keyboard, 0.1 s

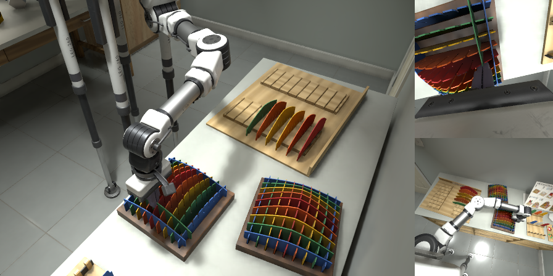R -136 709 496, 0 100 -1, -58 0 -81, 1. Base. Camera 1631, 0 69 72, 100 -1 0

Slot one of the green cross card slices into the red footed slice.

> z15
